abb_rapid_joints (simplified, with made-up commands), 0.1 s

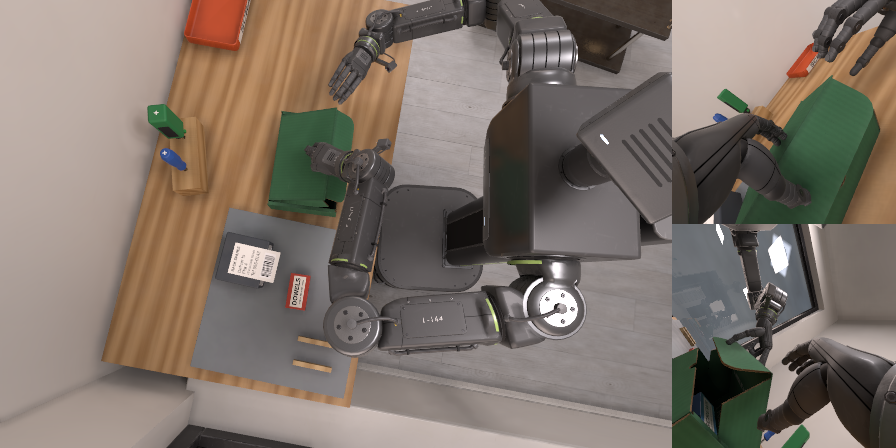R joints -17 55 -2 103 -19 54 51, 419 -243 982, 58 70 -43, -2 54 84, 68, tips 12 -1 104, 18 80 105, 3 79 105, -11 80 102, -24 81 90. L joints 86 16 -104 115 39 -69 84, 439 -84 971, 6 -4 -100, -88 48 -7, 68, tips 13 1 105, 20 -80 105, 6 -80 106, -9 -34 55, -18 -33 50. Torso joints 770. Base. Camera 420 180 1865, -1 -13 -99, -100 -6 2
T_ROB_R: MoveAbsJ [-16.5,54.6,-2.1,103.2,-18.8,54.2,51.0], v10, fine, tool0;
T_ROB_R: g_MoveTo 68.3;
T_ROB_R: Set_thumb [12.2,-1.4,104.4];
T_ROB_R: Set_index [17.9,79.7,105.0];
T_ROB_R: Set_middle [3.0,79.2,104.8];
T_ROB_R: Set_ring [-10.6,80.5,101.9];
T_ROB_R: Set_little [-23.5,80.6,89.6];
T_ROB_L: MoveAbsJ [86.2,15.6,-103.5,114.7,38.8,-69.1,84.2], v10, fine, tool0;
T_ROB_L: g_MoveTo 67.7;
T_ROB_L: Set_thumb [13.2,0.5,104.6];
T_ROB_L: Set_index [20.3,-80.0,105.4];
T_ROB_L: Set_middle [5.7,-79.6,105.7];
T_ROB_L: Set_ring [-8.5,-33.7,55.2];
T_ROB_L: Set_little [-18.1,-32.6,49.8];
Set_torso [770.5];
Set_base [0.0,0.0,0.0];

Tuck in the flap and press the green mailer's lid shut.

T_ROB_R: MoveAbsJ [-4.3,62.3,-11.9,100.5,-23.1,51.2,62.1], v500, fine, tool0;
T_ROB_R: g_MoveTo 68.4;
T_ROB_R: Set_thumb [12.4,-1.4,104.5];
T_ROB_R: Set_index [17.9,79.9,105.0];
T_ROB_R: Set_middle [3.0,79.4,104.8];
T_ROB_R: Set_little [-23.6,80.8,89.7];
T_ROB_L: MoveAbsJ [86.2,15.6,-103.6,114.7,38.8,-69.0,84.1], v10, fine, tool0;
T_ROB_L: g_MoveTo 52.9;
T_ROB_L: Set_thumb [12.2,-2.3,104.5];
T_ROB_L: Set_index [20.7,-75.9,106.0];
T_ROB_L: Set_middle [5.7,-79.5,105.7];
T_ROB_L: Set_ring [-8.6,-34.0,54.8];
T_ROB_L: Set_little [-17.4,-32.5,49.2];
Set_base [-0.1,0.0,0.0];
